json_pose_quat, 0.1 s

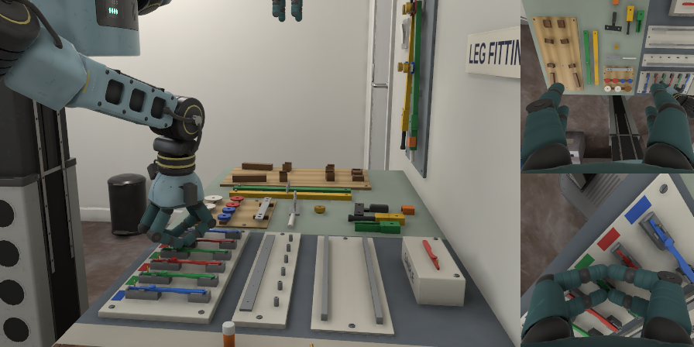R 273 -202 11, -6 6 -100, 70 72 0, 0, tips 19 -6 109, 19 7 108, -19 8 109, -19 -8 109. L 434 125 409, 0 0 -100, 0 -100 0, 112, tips 19 66 131, 19 -66 131, -19 -66 131, -19 66 131. Base. Camera 515 -957 316, -13 97 -23, 99 13 -1
{"right": {"position": [0.273, -0.202, 0.011], "rotation": [0.039, -0.377, -0.925, -0.016], "gripper": 0.000, "thumb": [0.019, -0.006, 0.109], "index": [0.019, 0.007, 0.108], "middle": [-0.019, 0.008, 0.109], "ring": [-0.019, -0.008, 0.109]}, "left": {"position": [0.434, 0.125, 0.409], "rotation": [0.001, -1.000, 0.000, 0.001], "gripper": 0.112, "thumb": [0.019, 0.066, 0.131], "index": [0.019, -0.066, 0.131], "middle": [-0.019, -0.066, 0.131], "ring": [-0.019, 0.066, 0.131]}, "base": [0.000, 0.000, 0.000]}

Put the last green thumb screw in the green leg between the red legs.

{"right": {"position": [0.278, -0.198, 0.010], "rotation": [0.037, -0.524, -0.850, -0.022], "thumb": [0.019, -0.009, 0.109], "index": [0.019, 0.009, 0.108], "middle": [-0.019, 0.008, 0.108], "ring": [-0.019, -0.008, 0.108]}, "left": {"rotation": [0.001, -1.000, 0.000, 0.000]}}
